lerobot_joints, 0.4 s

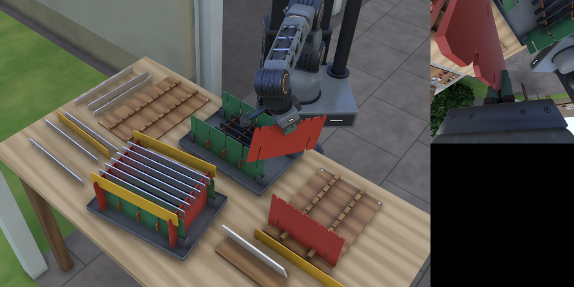R joints 22 28 70 15 98 47, 512 -126 1069, -15 34 -93, -93 -36 2, 3. Torso joints 429. Base. Camera 1446 -340 1952, -70 1 -71, 1 100 0
{"j1.pos": 21.5, "j2.pos": 27.8, "j3.pos": 69.9, "j4.pos": 15.1, "j5.pos": 97.9, "j6.pos": 47.5, "grip.pos": 3, "t1.pos": 429.4, "forward.pos": 0.0, "left.pos": 0.0, "turn_left.pos": 0.0}

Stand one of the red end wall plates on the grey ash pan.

{"j1.pos": 23.9, "j2.pos": 24.4, "j3.pos": 76.6, "j4.pos": 10.7, "j5.pos": 102.0, "j6.pos": 28.4, "grip.pos": 0, "t1.pos": 429.6, "forward.pos": 0.3, "left.pos": 0.0, "turn_left.pos": 0.0}
